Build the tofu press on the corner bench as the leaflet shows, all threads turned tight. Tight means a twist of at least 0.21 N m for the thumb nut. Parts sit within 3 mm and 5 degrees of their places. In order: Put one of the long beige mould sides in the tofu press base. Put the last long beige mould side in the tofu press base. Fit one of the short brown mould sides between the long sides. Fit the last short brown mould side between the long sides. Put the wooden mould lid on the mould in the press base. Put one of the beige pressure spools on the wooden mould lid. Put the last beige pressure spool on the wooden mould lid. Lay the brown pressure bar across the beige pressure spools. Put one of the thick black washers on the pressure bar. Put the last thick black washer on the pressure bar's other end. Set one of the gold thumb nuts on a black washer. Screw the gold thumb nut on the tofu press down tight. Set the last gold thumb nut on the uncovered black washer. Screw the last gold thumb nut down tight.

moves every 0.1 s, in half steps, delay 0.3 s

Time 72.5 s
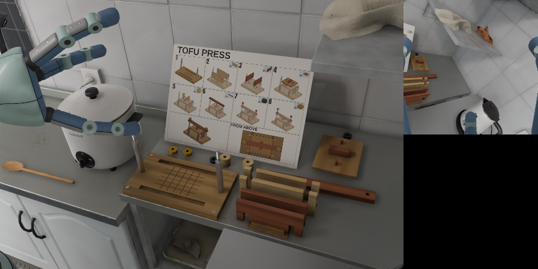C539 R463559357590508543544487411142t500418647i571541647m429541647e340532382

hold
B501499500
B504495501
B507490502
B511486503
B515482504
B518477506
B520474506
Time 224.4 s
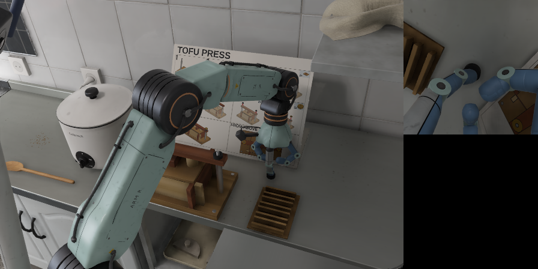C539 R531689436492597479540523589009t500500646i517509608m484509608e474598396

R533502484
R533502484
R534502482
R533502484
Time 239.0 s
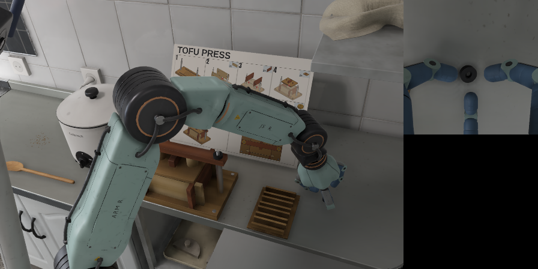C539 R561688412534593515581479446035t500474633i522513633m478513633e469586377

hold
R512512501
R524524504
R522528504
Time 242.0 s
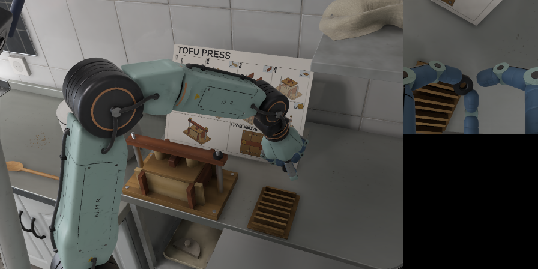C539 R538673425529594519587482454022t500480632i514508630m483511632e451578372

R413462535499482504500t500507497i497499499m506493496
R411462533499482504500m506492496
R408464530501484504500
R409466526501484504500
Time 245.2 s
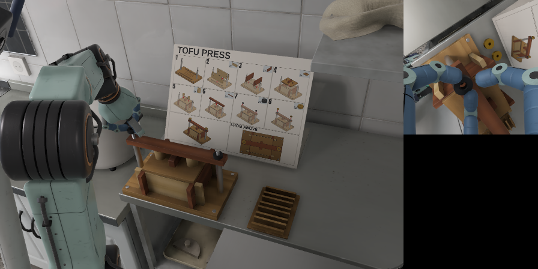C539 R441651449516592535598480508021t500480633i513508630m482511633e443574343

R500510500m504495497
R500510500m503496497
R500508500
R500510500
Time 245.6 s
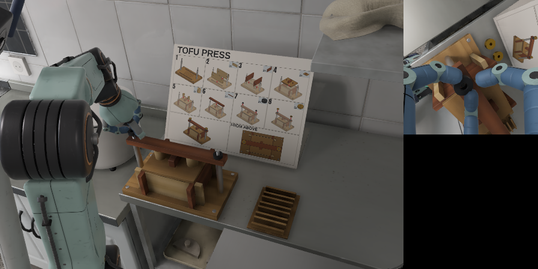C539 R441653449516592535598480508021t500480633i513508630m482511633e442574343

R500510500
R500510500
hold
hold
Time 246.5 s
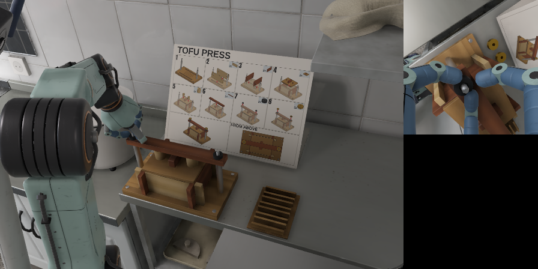C539 R441657449516592535598480508021t500480633i513508630m482511633e442574344

Rt500494500i507504501m494503500
Rt500496500i506504502m494503500
Ri505503502
Rm496501501
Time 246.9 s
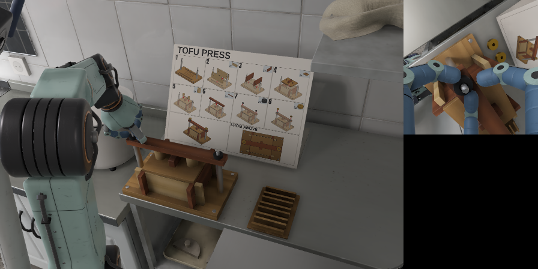C539 R441657449516592535598480508026t500477633i515509630m481512632e442574344

R500492500
R500480500t500501500m497500501
R500468500m501499500
R500462500m503499500
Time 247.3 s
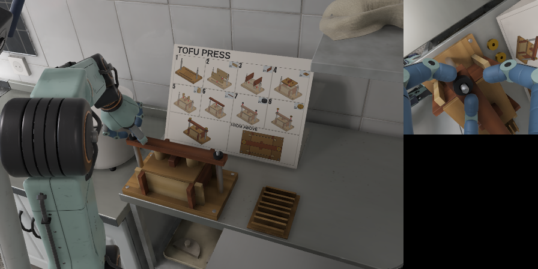C539 R441657449516592535598480508037t500473633i521513632m476514632e442574344

R500464500m503499500
R500470498
R500482500
hold
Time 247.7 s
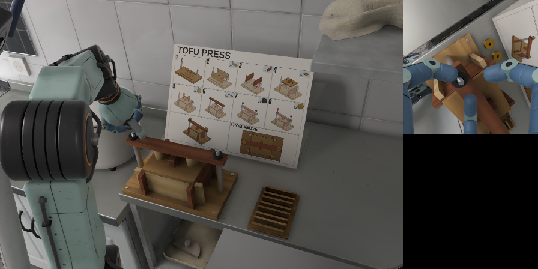C539 R441651449516592535598480508037t500474633i522513632m475514633e443574343

hold
R500500500
hold
Rt500504504i498499503m502498503
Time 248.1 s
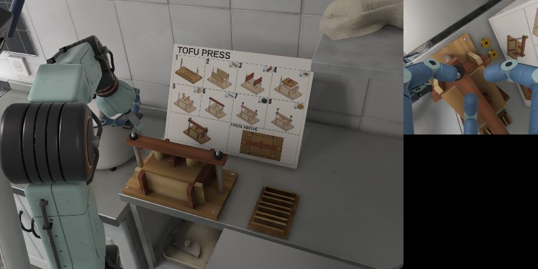C539 R441646449516592535598480508036t500474633i522513632m477513633e443574342

Rt500523508i500502513m502498513
Rt500540506i495500520m506496520
Rt500551494i491499518m503498518
Rt500539489m507495510
hold
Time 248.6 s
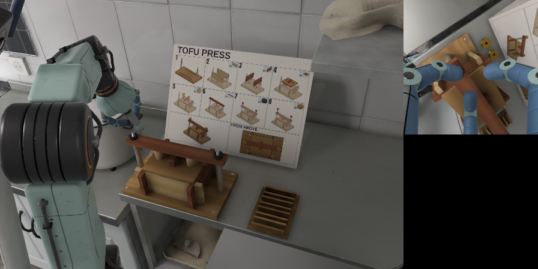C539 R441646449516592535598480508028t500487640i522514641m477513641e443574342

Rt500507495i496498500m505497500
Rt500500499i497498498m502499498
Rt500489508i496496488m505498487
Rt500474516i499496470m503499469
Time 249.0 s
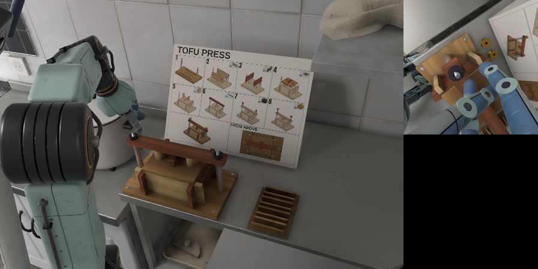C539 R441646449516592535598480508031t500532632i514513655m482509656e443574342

Rt500471515i505499460m498502458
Rt500482507i507501468m493505466
Rt500483507i503504481
Ri503503494m497503496
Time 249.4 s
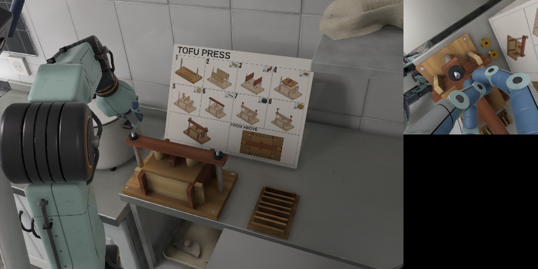C539 R441646449516592535598480508012t500520639i510505637m490504636e443574342

Rt500496501i503502497m499501498
Ri502501496
R509506504498494501500
R522514510495484503500
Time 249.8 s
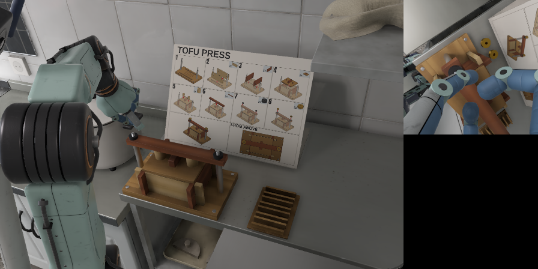C539 R441646449516592535598480508009t500502647i515509612m484510610e443574342

R535524517494474500500
R542532521494468499500
R545536524493466494500
R545534524495464488500
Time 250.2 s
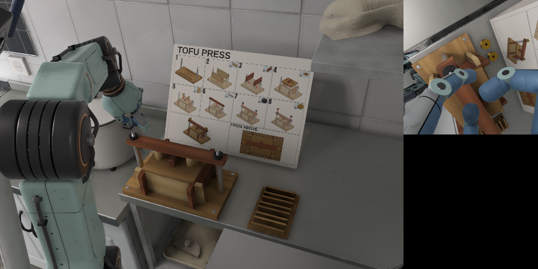C539 R444648450512594533597482516009t500500647i517510608m484510609e441574343

R547534524497464487500
R548536523498464485500
R545536524496464484500
R544534524495466486500
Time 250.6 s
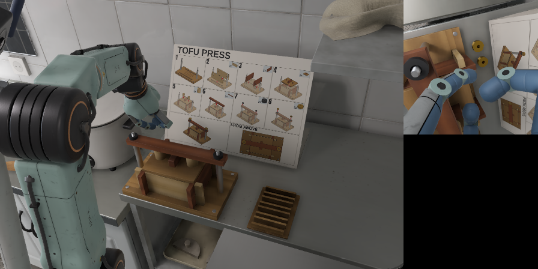C539 R454656455508595531588478542009t500500647i517510608m484510609e438573351

R542536523491466487500
R538540522486466490500
R530540520481470495500
R524536519475474500500
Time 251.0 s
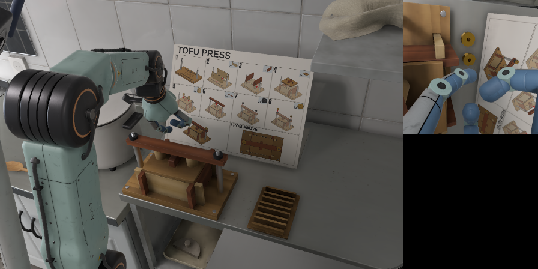C539 R464664460509595530572473564009t500500647i517510608m484510609e439574360

R519534515472476505500
R515532514469480509500
R511528513469484509500
R508524510468486511500
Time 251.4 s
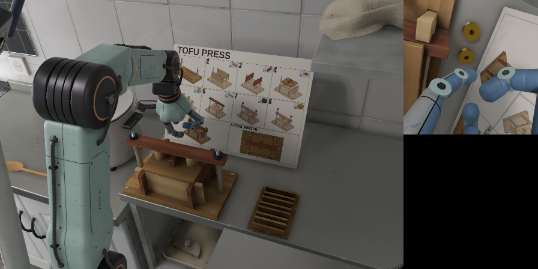C539 R470672464506599516555484582009t500500647i517510608m484510609e443577375

R506520508470488511500
R506518508475490510500
R503514505482494508500
R501510502486496505500
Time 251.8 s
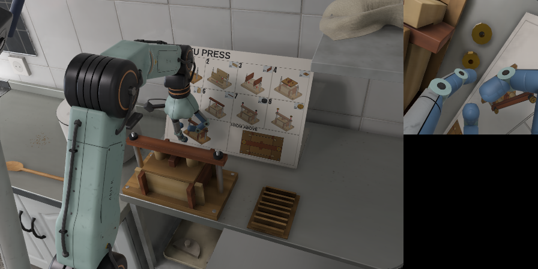C539 R472678466497600492545508589009t500500647i517510608m484510609e448584391

R500504502491498502500
R500502502
hold
hold
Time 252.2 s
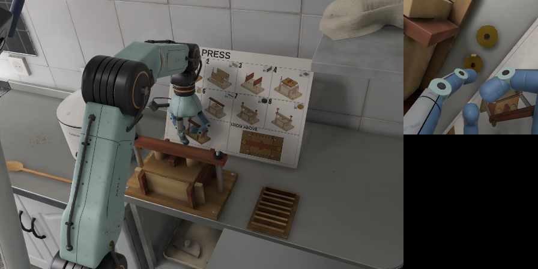C539 R473680466493598479540522589009t500500647i517510608m484510609e451590401

hold
R500504498
R500508498
R499510498
R499510498
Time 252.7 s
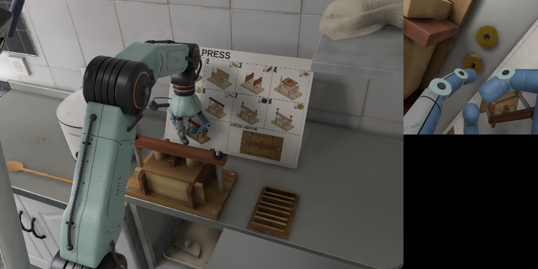C539 R473681466493597478540523589009t500500647i517510608m484510609e451591402

R499510498
R499512498
R498512500
R500512500
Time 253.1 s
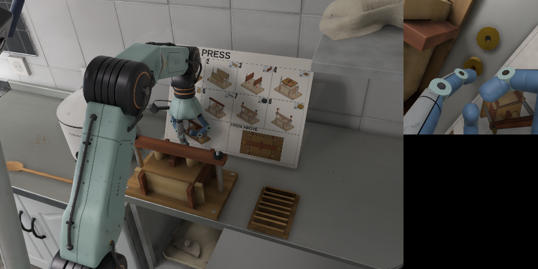C539 R472683466493597478540523589009t500500647i517510608m484510609e451591402

R500512500
R500512500
R500510500
R500510500
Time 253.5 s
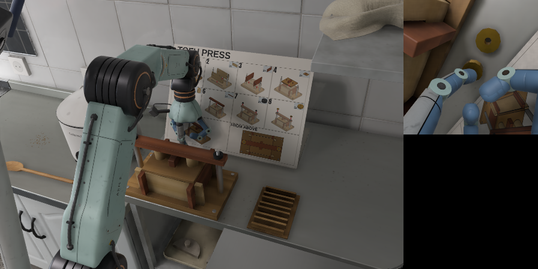C539 R472686466493597478540523589009t500500647i517510608m484510609e452592402

R500500500
hold
hold
hold
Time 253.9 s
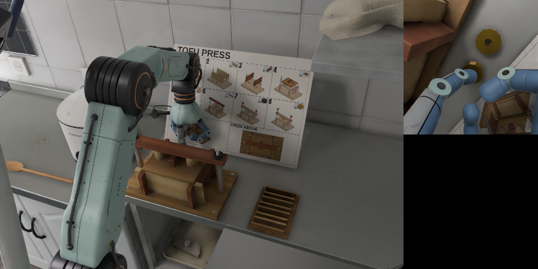C539 R472687465493597479540522589010t500501646i517510608m484510609e452592403

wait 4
R500502500t500499500
hold
R505502497
R514502493
R526502488t500499501
R533502486
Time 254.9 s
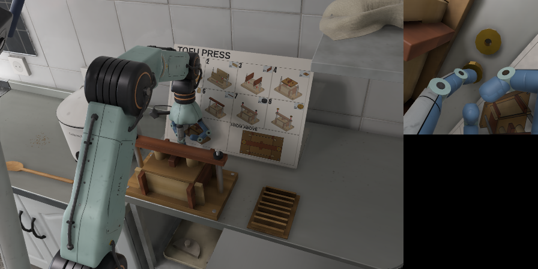C539 R472687465493597479540522589009t500500646i517510608m484510609e452592403

R537502483
R538502481502500500500
R540504481
R540502481
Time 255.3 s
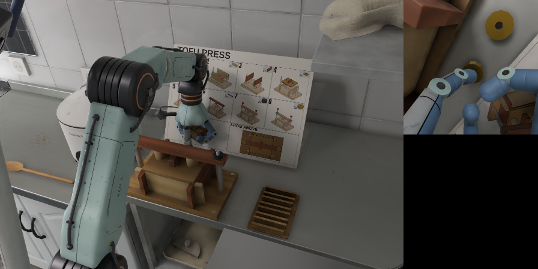C539 R478687463493597479540522589009t500500646i517510608m484510609e453592402

R540502481
R538502481
R537502483
R539502483t500498501
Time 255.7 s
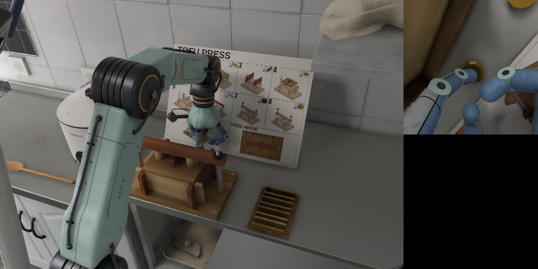C539 R486687459492598480540522589009t500500646i517510608m484510609e456591400

R539502483
R540502481
R538502481t500499501
R538504481
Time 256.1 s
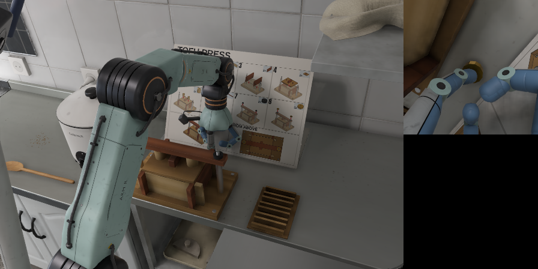C539 R494687455492598480540522589009t500500647i517510608m484510609e458592399

R538504481
R538504479
R538502479
R536502478
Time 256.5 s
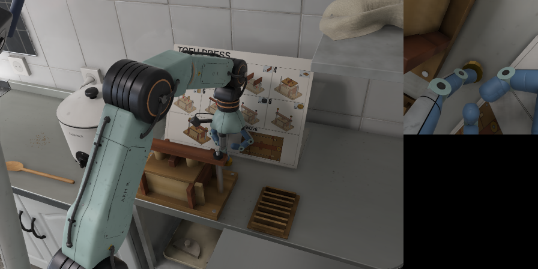C539 R502687451492598480540522589009t500500647i517510608m484510609e461593398

R537504476
R537504476
R536504478
R536502478
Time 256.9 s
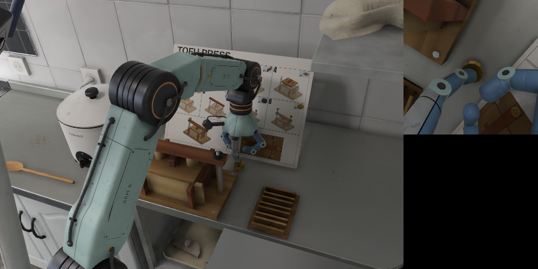C539 R510687447492598479540522589009t500500647i517510608m484510609e464593397

R538502479
R538504479
R536504480
R538504481
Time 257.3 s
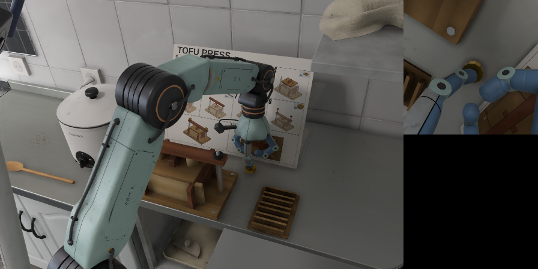C539 R518686442492598479540522589009t500500647i517510608m484510609e467594396

R538504481
R538502479t500498501
R538502479
R538504481
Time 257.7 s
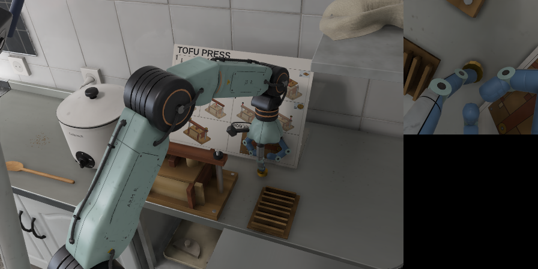C539 R526687438492598479540522589009t500500647i517510608m484510609e471596395

R537504483
R538504481
R538502481
R538502481
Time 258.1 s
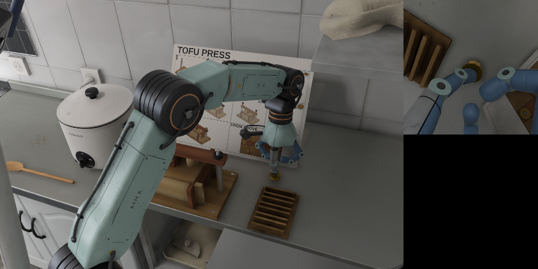C539 R534686434492598479540522589009t500500647i517510608m484510609e474598395

R540504481
R538504481
R534502482t500499501
R529502485
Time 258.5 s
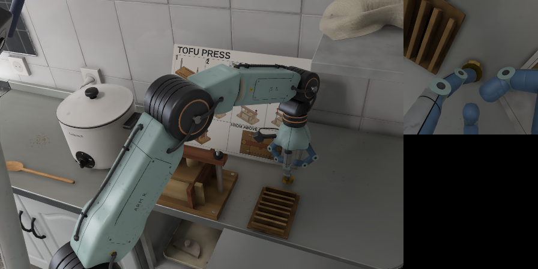C539 R542686430492598479540522589010t500499647i517510608m484510609e479601394

R521502491
R509502496t500501499
hold
hold
